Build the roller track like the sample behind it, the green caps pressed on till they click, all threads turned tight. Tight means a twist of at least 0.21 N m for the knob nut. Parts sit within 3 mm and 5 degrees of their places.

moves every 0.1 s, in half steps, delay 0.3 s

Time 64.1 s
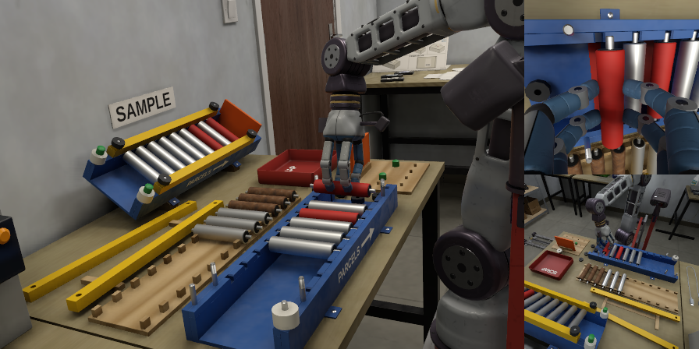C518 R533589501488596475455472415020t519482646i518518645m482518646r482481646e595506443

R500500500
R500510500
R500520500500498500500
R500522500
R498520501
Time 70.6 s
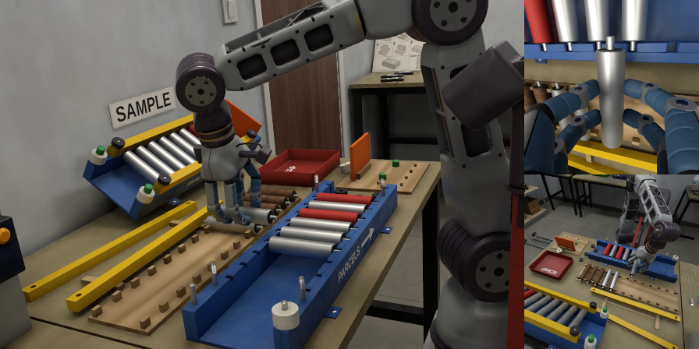C518 R486584465514596525455528415020t519482646i518518646m482518646r482482646e570506456

R558520418
R542526440
R525526466
R512518485
hold
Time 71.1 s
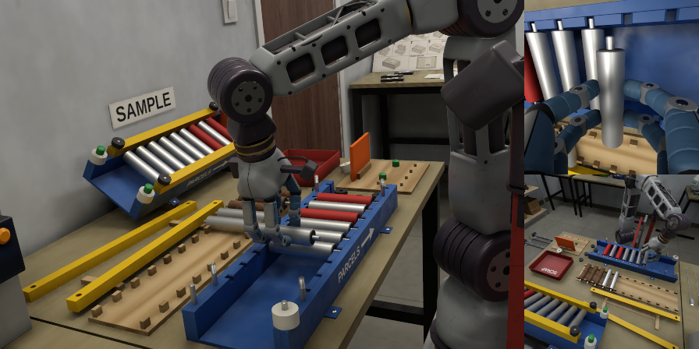C518 R501587444514596525455529415020t519482646i518518646m482518646r482482646e580505455

hold
hold
R500512500500498500500
R500522500
R500526500500498500500
R500520500
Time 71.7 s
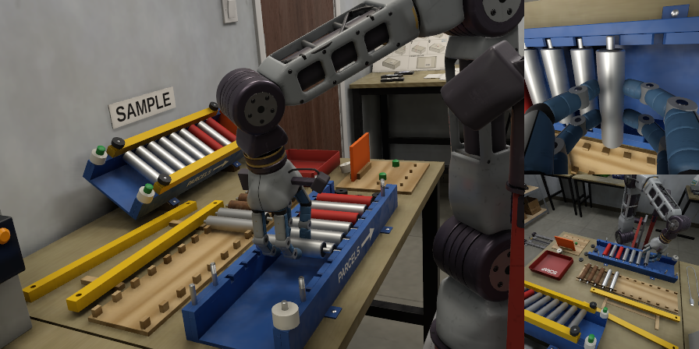C518 R502590442515596524455528415020t519482646i518518646m482518646r482482646e580505455

R500514500
R500510500t500517493i500475489m500475489r500525489
R500506500t500506498i500491497m500491497r500509497
R500504500t500499500i500500501m500500501r500500501
Ri500501500m500501500r500499500
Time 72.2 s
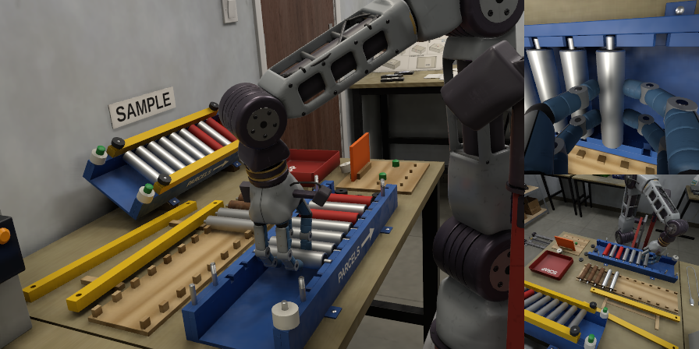C518 R502595442514596524456528415020t519482646i518518646m482518646r482482646e579505455

hold
Rt500500499i500500499m500500499r500500499
Ri500500499m500500499
hold
hold
hold
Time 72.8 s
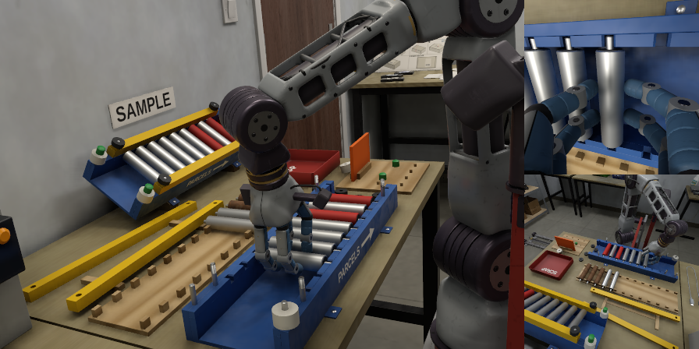C518 R502596442514596524456528415025t519479646i518521646m482521646r482479646e579505455

R500480500
R500458500
R498442504
R493442512t500499501i500501501m500501501r500499501
R480458538
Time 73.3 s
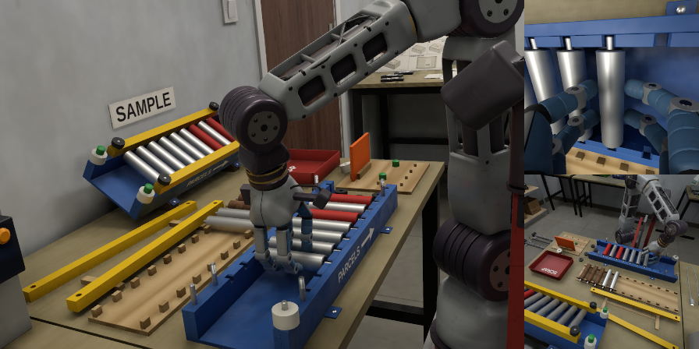C518 R502593442514596524456528415025t519479645i518521645m482521645r482479646e580505455

R465478567
R455496591
R450506601
R449514604
R448518602
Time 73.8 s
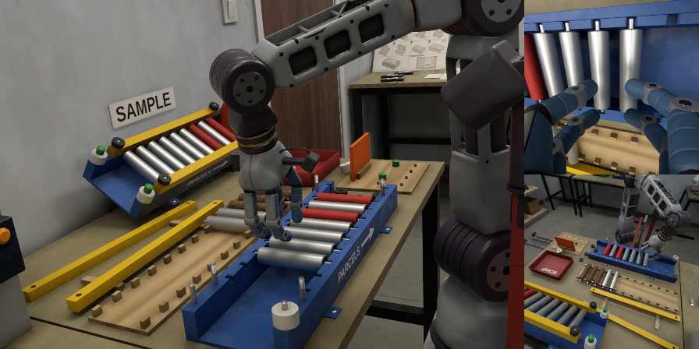C518 R497583451514596524456528415027t519478646i518522646m482522646r482478647e579505456

R448520602
R447522603
R449522600
R452522593
R464518572501502502500
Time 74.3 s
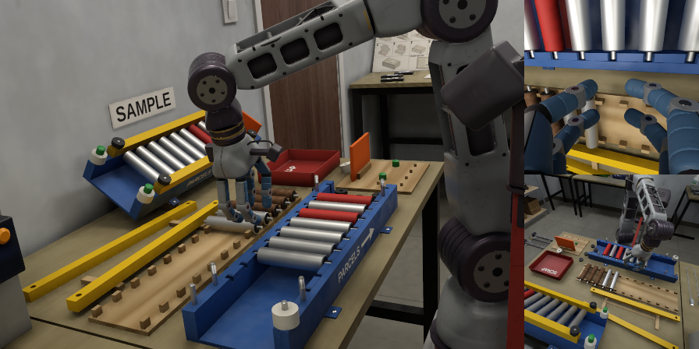C518 R485587478515596524456528415027t519478646i518522646m482522646r482478647e566506458

R476512550
R488504525
hold
hold
hold
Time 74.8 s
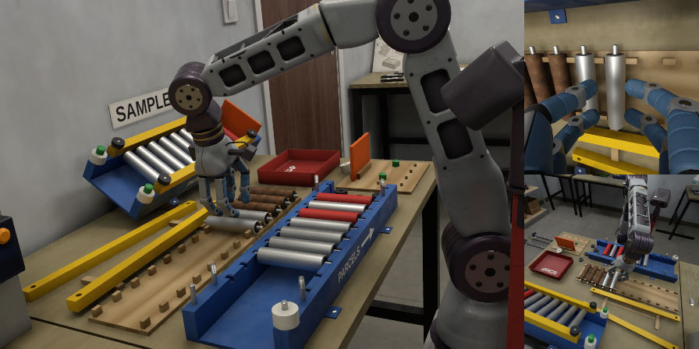C518 R475591497514596523455527415027t519478646i518522646m482522646r482478647e556509463

hold
R498514501
R498528501
R498538501
R500536500
R498532501
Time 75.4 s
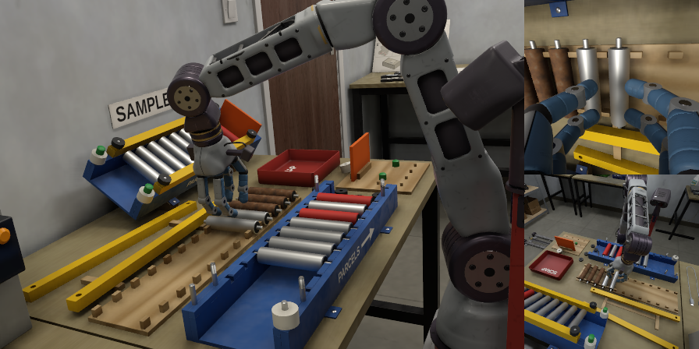C518 R475593497514596524455528415027t519478646i518522646m482522646r482478647e556509463

R500526500t500501500i500499500m500499500r500502500
R500518500t500505500i500496500m500496500r500505500
R500510500r500505500
Rt500499500i500496500m500501500r500501500
Rt500510496i500487495m500487495r500515494
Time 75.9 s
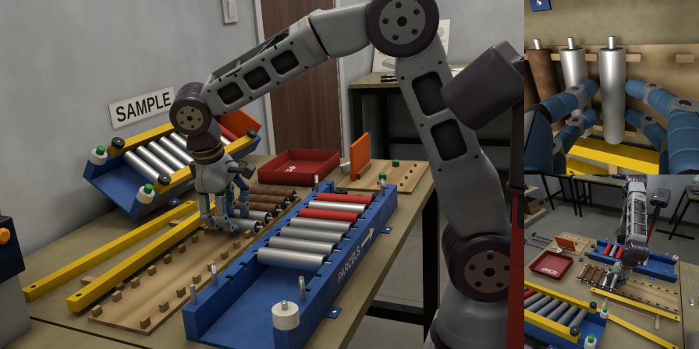C518 R475601497514596524455528415026t519479646i518522646m482522646r482479647e553510464

Rt500520491i500474488m500473488r500529486
Rt500526488i500466482m500465482r500537480
R501498497t500527487i500465481m500464481r500537479
R502482496
R503462491t499525487m500465481r500536480
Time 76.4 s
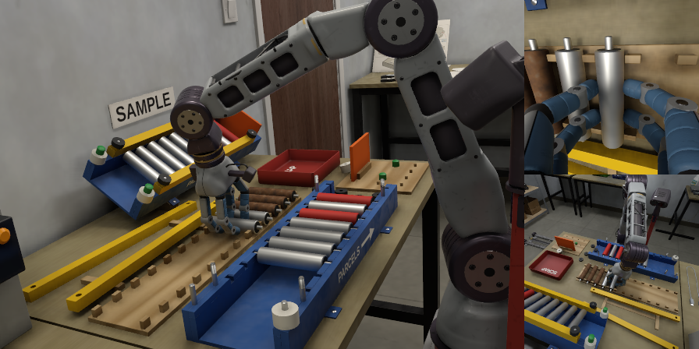C518 R475601497514596524455528415021t519481646i518518646m482519646r482482646e553510464

R511442466t499525488i500466482m500466482
R521436438
R531442414t500524488r500535481
R535458402
R536472396
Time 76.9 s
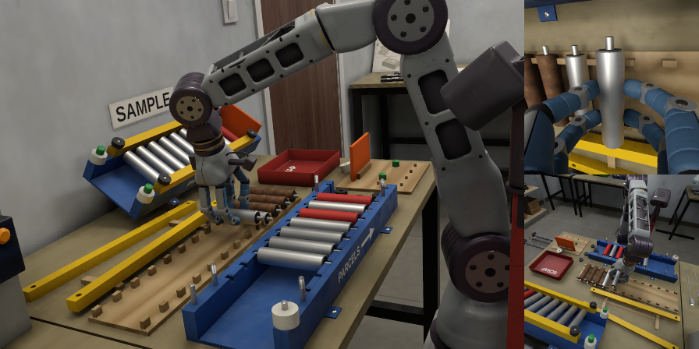C518 R477591490514596524455528415020t518482646i518518646m482519646r482482646e559508461

R537480393
R538488392
R538494392
R538500392
R537504393
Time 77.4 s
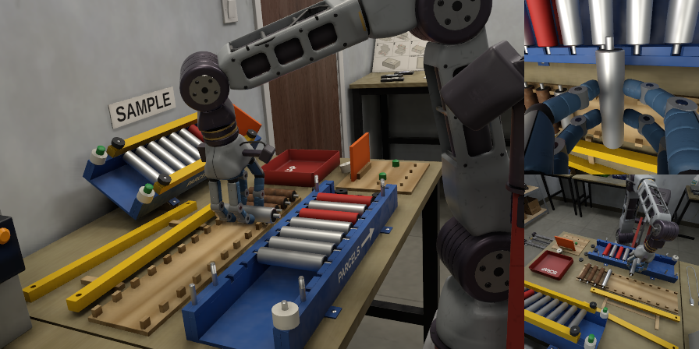C518 R486584464514596524455528415020t519482646i518518646m482519646r482482646e570506456

R535512394
R532520404
R525526430
R514526457
R507518481
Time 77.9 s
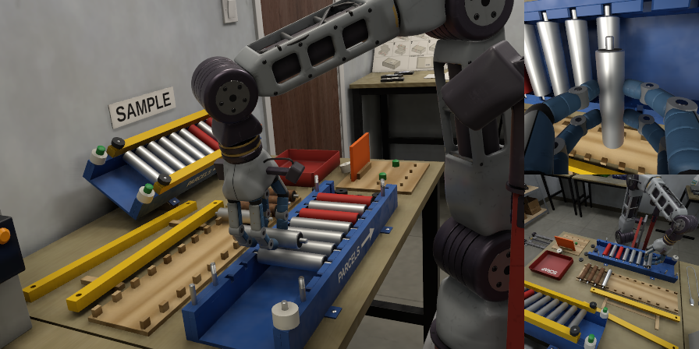C518 R495586438514596525455528415020t519482646i518518646m482519646r482482646e574505453

hold
hold
hold
R498510501
R500520500
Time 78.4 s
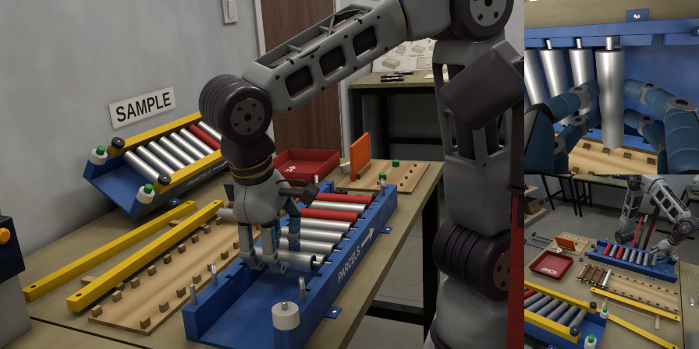C518 R497590432514596524455528415020t519482646i518518646m482519646r482482646e573505452

R500524500
R500520500
R500516500
R500512500t500519492i500474488m500474488r500527487
R500506500t500506498i500490497m500490497r500510497
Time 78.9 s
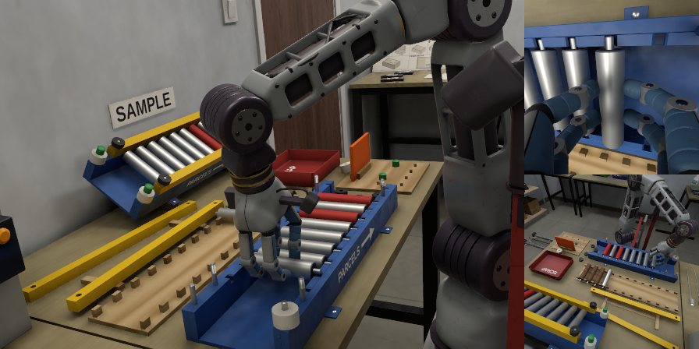C518 R497594432514596524455528415020t519482646i518518646m482519646r482482646e572505452

Rt500499500i500500501m500500501r500500501
R500500500i500501500m500501500r500499500
hold
Rt500500499i500500499m500500499r500500499
hold
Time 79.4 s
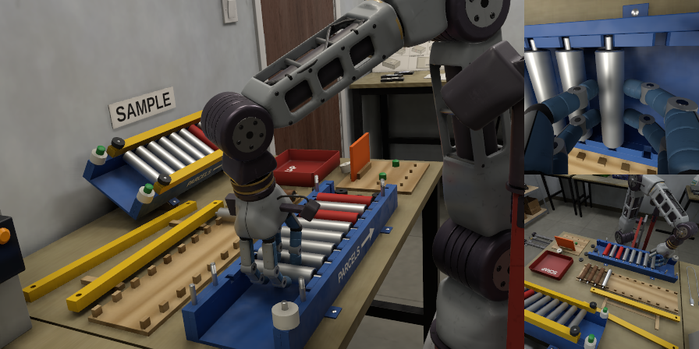C518 R497596432514596524455528415024t519480646i518520647m482521647r482480647e572505451

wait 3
R500480500
R499460503
R498448508
R496450522t500499501i500501500r500499500
R486462555m500501500r500498500
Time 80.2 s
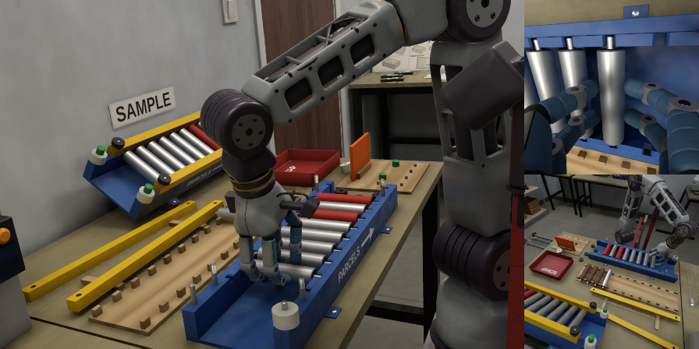C518 R497592432514596524455528415025t519479645i518521646m482521646r482479646e573505452

R479478587i500501501m500501501
R473490607
R475496613
R475502616
R473504614
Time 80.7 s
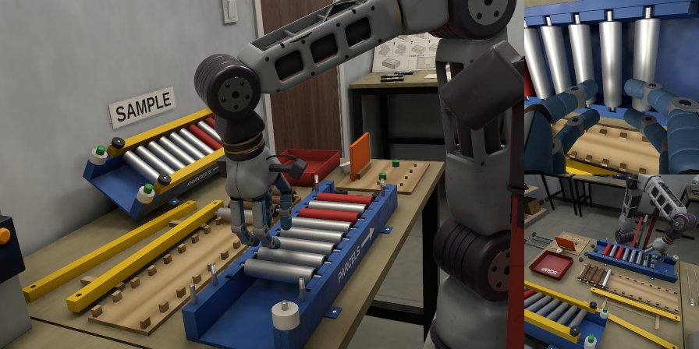C518 R493584448514596523455527415027t519478646i518522647m482522646r482478646e575505455

R472508616
R473510614
R473514614
R472514613
R473518610
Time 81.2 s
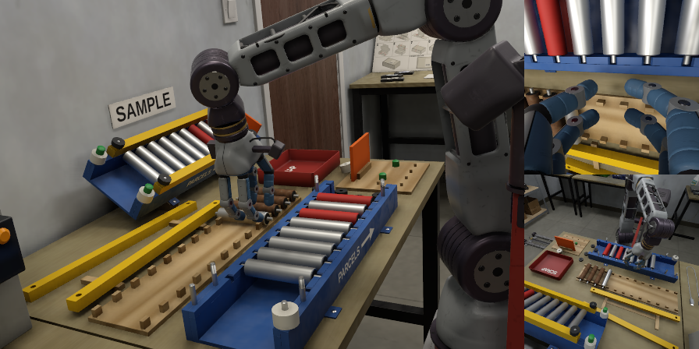C518 R487585478514596523455527415027t519478646i518522647m482522647r482478646e571505458

R476520603
R480522578
R487520549
R494512523
hold
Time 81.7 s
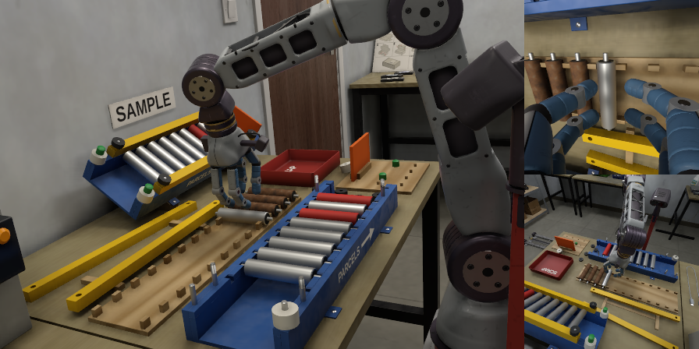C518 R481589504514596523455527415027t519478646i518522647m482522647r482478646e561508464

hold
hold
hold
R498514501
R497528502
R498538501
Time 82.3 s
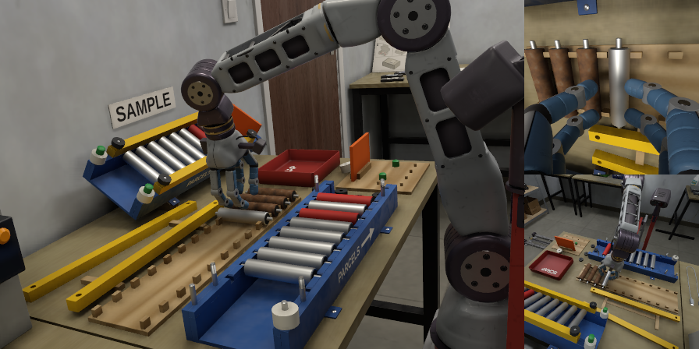C518 R480591507514596524455528415027t519478646i518522647m482522647r482478646e559508465

R500536500
R500532500
R500526500t500501500i500498500m500498500r500501500
R500518500t500504500i500495500m500495500r500504500
R500510500m500495500
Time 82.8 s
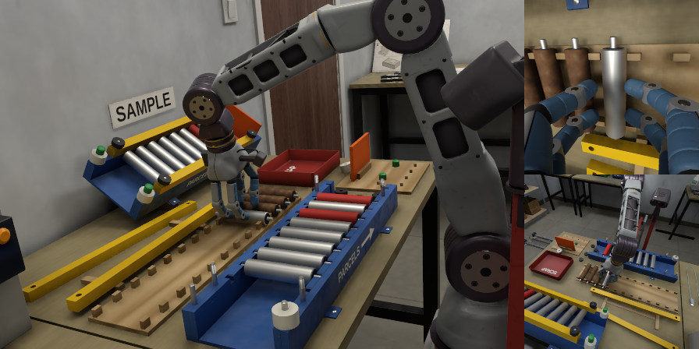C518 R480599507514596524455528415027t519478646i518522647m482522647r482478646e557509466

Rt500499500i500499500r500504500
Rt500510497i500486495m500486495r500514496
Rt500520492i500472487m500473487r500528488
Rt500527487i500464480m500464480r500537480
R500500500t500525488i500467482m500467482r500535481
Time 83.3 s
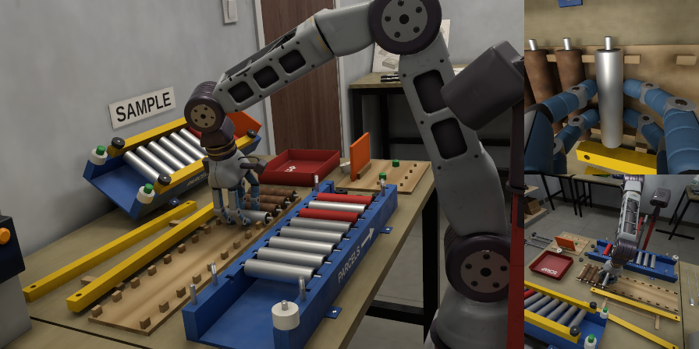C518 R480601507514596524455528415023t519479646i518519647m482519647r482479647e556509466

R501484497t500524489i500468483m500468484r500533483
R500464493
R504440473m500468483
R507428449
R512434425
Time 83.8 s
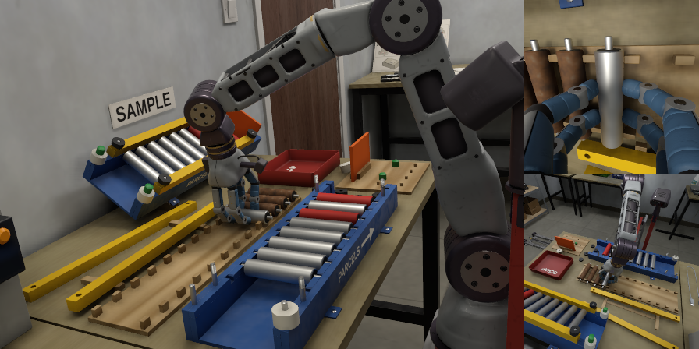C518 R480598506514596524455528415020t519481646i518517646m482518646r482481646e557509465

R513448409
R516464398
R515474393
R517484392
R517490392
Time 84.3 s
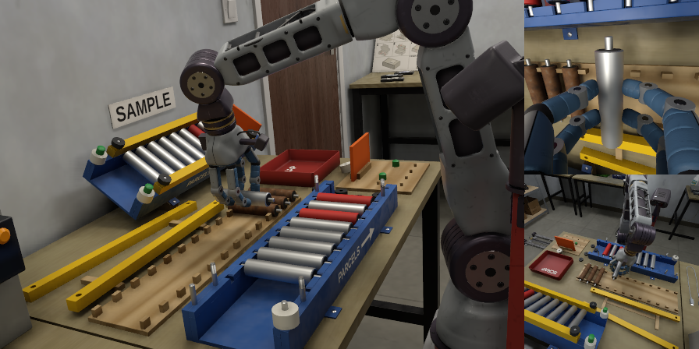C518 R483584487514596524455528415020t519481646i518517646m482518646r482481646e566506460

R516494391
R516500391
R516504391
R517506392
R516512391
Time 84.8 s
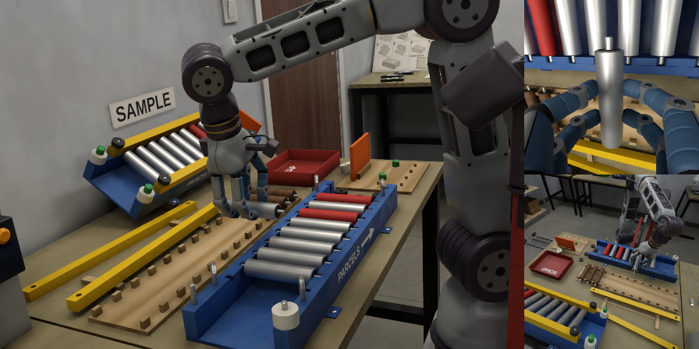C518 R487581460514596525455528415020t519481646i518517646m482518646r482481646e571505455

R515516393
R514522399
R513526409
R509528431
R505526458
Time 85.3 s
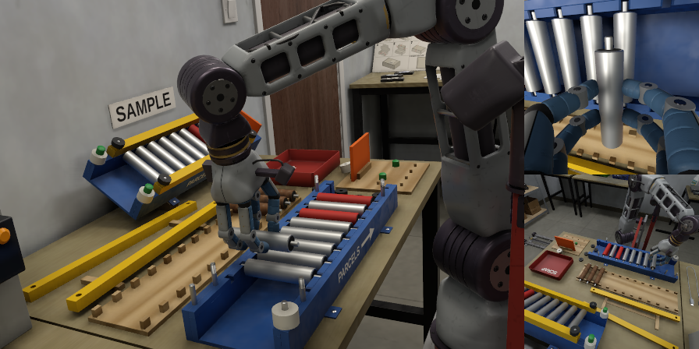C518 R491585433514596525455528415020t519481646i518517646m482518646r482481646e569506451

R502516482
hold
hold
hold
R500510500
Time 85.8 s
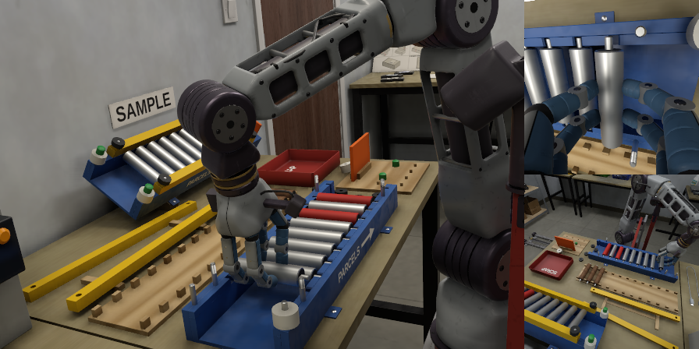C518 R492590422514596524455528415020t519481646i518517646m482518646r482481646e566507448

R500520500500498500500
R499524498
R500520500
R500516500
R500512500t500518492i500475489m500476489r500526488
Rt500506498i500491497m500491497r500509497
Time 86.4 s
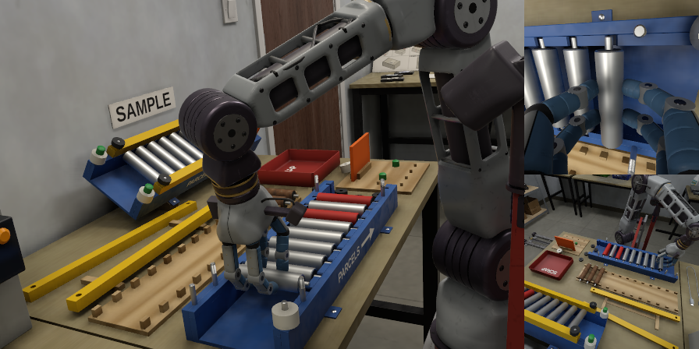C518 R492593422514596524456528415020t519481646i518517646m482518646r482481646e565507447

R500502500t500499500i500500501m500500501r500500501
Ri500501500m500501500r500499500
hold
Rt500500499i500500499m500500499r500500499
Ri500500499m500500499
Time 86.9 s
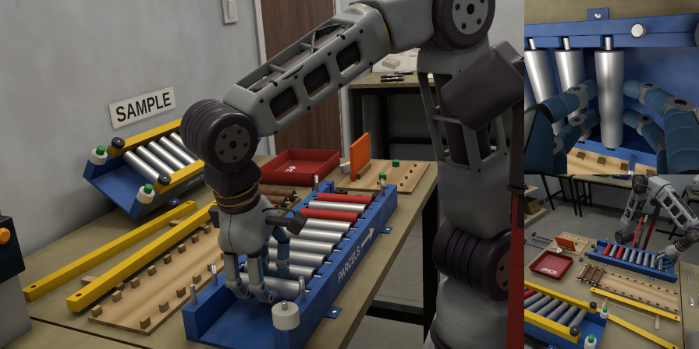C518 R492596422514596524456528415024t519479646i518519647m482519647r482479647e564507447

hold
hold
hold
R500482500
R498462501500502500500
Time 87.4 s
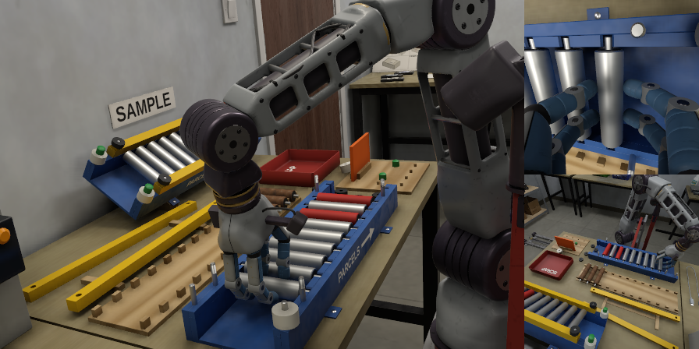C518 R492596422514596524456528415026t519478646i518520646m482520646r482478646e564507447

R493440507500506500500i500501500m500501500
R485432517498514501500t500500501i500502501m500502501r500500501
R468440538497528502500
R451462557493542504500t500498501i500503500m500503500r500498500
R442484568493550504500i500502500m500502500
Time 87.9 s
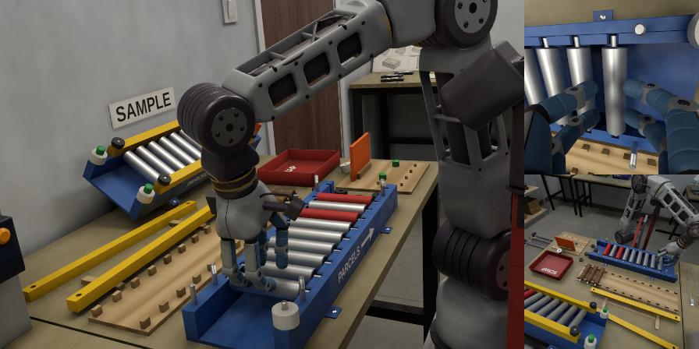C518 R491587423514596524453528416026t519479645i518520646m482520646r482478646e566507448

R440494569494552506500
R440502569496552508500r500499500
R440506569496552508500
R440510569496552508500
R441512566497552509500
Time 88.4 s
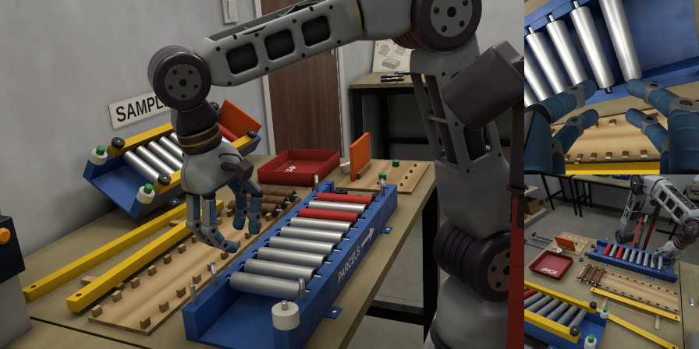C518 R478580438517598512424521439030t519477646i518523647m482523646r482477646e558508451

R442514568499552510500
R442516568499552510500
R442520568498552508500
R442518568499550510500
R441520566502550511500
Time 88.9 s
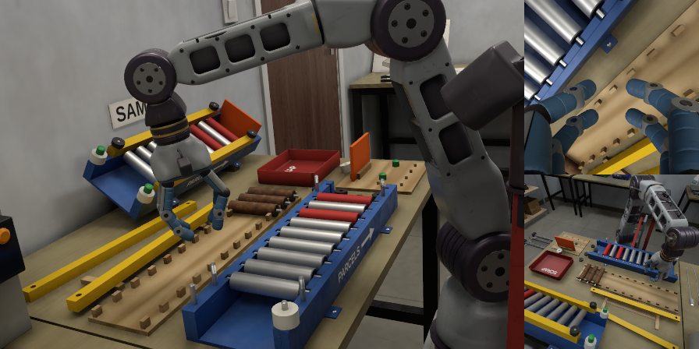C518 R463583455513599502403513480030t519477647i518523647m482523646r482477646e548511457

R441520566502552511500
R444522564502550511500
R449522561503546508500
R461518546502536506500
R472512531503524505500
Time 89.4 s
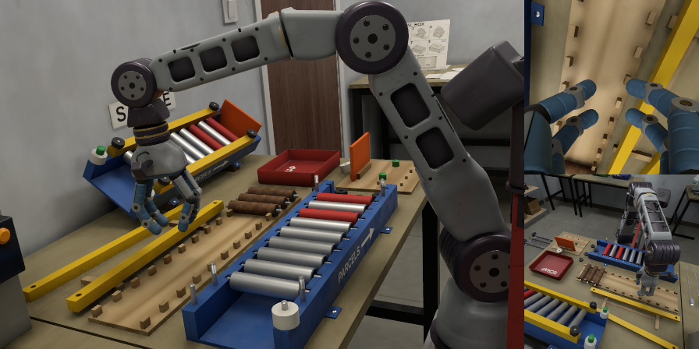C518 R448588472505600498403506525030t519477647i518523647m482523646r482477646e538516463

R487504516502512503500
hold
hold
hold
R497514499
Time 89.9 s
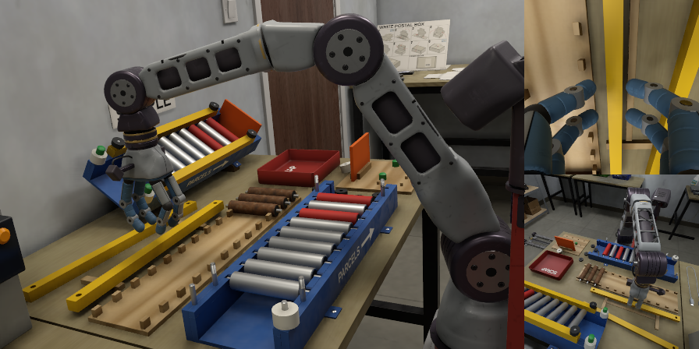C518 R441591481501600499412501547030t519477647i518523647m482523646r482477646e533519466

R495528503
R495538503
R498536501
R500532500
R502526499t500502500i500498500m500499500r500501500
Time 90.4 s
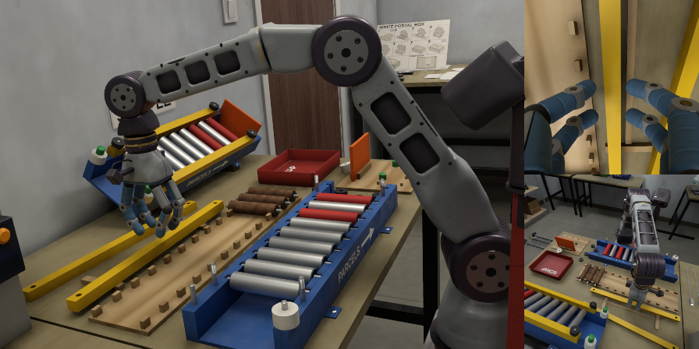C518 R440595482501600499412501547030t519477647i518523647m482523646r482477646e532519466

R500516500t500505500i500495500m500495500r500505500
R500510500m500492500r500508500
Rt500505500i500495500m500495500r500504500
Rt500505500i500495500m500495500r500505500
Rt499500500i500495500m500501500r500499500
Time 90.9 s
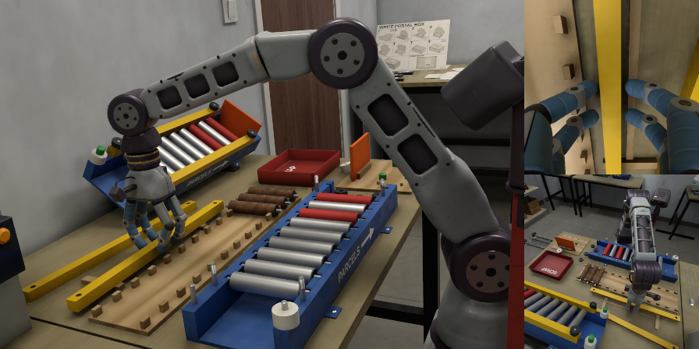C518 R440601482501600499412501547024t519480647i518521647m482521646r482479646e531520466

Rt500509496i500486494m500485494r500515494
R500498500t500520490i500472485m500471485r500528486
R502480499t500527486i500464478m500463478r500537478
R508458497r500537479
R532436490m500464479
R555424482
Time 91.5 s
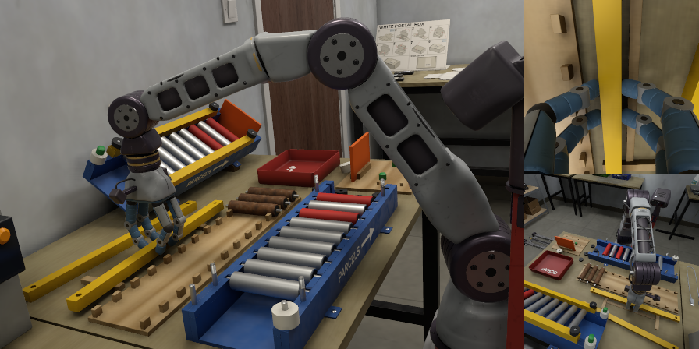C518 R440602482501600499412501547016t518483646i518515646m482516646r482484646e531520466

R581426474
R594444471
R604458468
R606468467
R609474465
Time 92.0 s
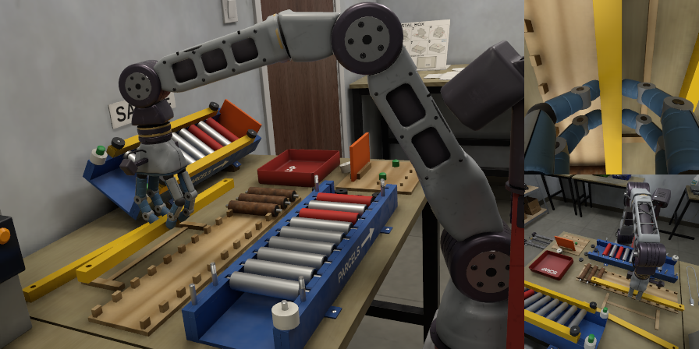C518 R453586477500600499412501547015t518484646i518515646m482516645r482484645e548511463

R609480465
R610484467
R610488467
R612492466
R612494466
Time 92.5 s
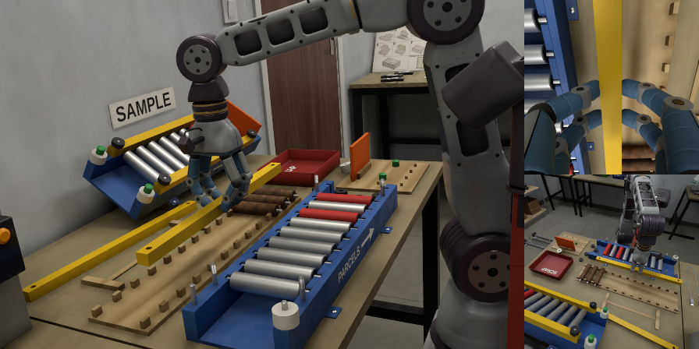C518 R480579469500600499412500547015t518484646i518515646m482516645r482484645e576505458

R609498465
R609500465
R607506466
R601508471
R576512477
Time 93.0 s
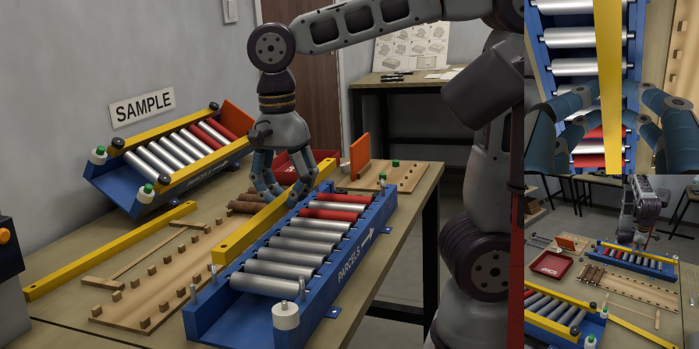C518 R508578460500600499412500547015t518484646i518515646m482516645r482484645e605506456

R549512484
R522510493
hold
R500500500
R500498500
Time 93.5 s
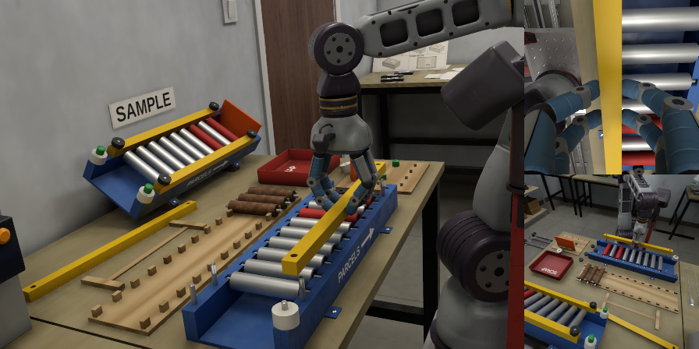C518 R528581454500600499412501547015t518484646i518515646m482516645r482484645e623511459

hold
R498504501
R498510501499500498500
R500514500
R500514500
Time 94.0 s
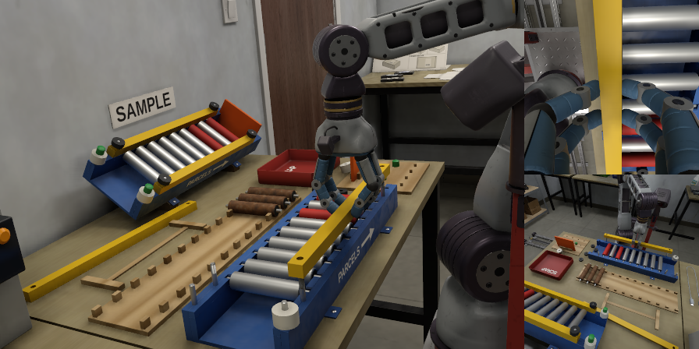C518 R528581454501600499412501547015t518484646i518515646m482516645r482484645e622511459

R500514500
R500518500
R500520500
R500520500
hold
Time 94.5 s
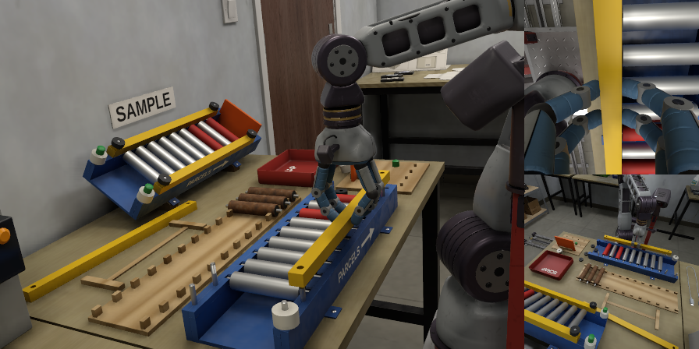C518 R528585454501600498412502547015t518484646i518515646m482516645r482484645e621511458

R500504500
hold
hold
R500506500
R500514500
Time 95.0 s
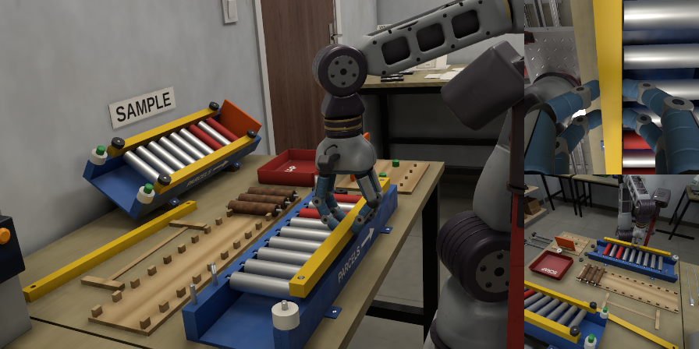C518 R528588454501600498412502547015t518484646i518515646m482516645r482484645e621511458

R500516500
R500512500i499464478m499464479r499536479
R500508500
hold
hold
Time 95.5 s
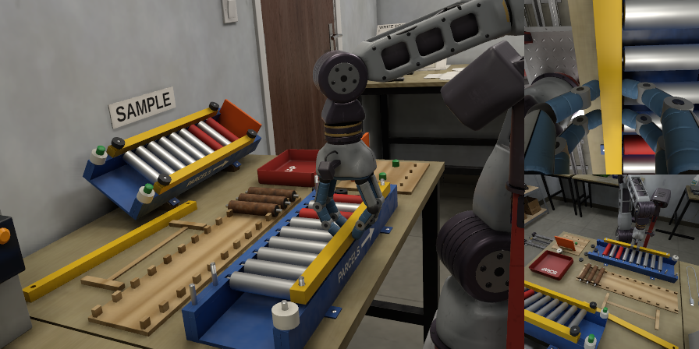C518 R528591454501600498412502547015t518484646i518515646m482516645r482484645e620511458

R500500500
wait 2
Rt500520490i499472485m499472486r499528486
Rt500507497i500490496m500490496r500510496
Rt500499500i500500501m500500501r500500501
Ri500501500m500501500r500499500
hold
R500502500t500500499i500500499m500500499r500500499
Rt500498500i500502500m500502500r500498500
Rt500497500i500502500m500502500r500498500
Rm500502500
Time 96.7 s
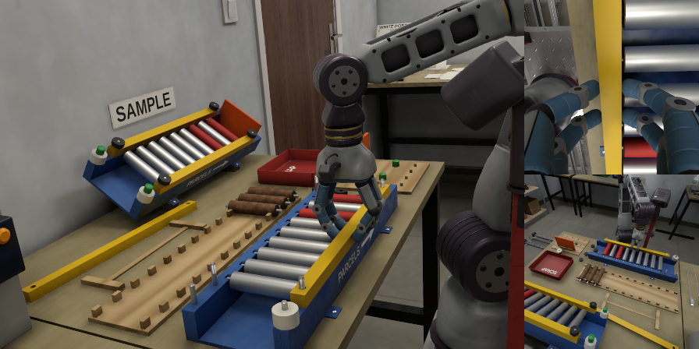C518 R528592454501600498412502547021t518481646i518518646m482518646r482481646e620511458

Rt500499500i500503500m500502500r500498500
R500496500t500499500m500502500
R500480500r500498500
R498464501t500499501m500502501
R486456505r500499501
R471460510i500501500
R440474521500502500500
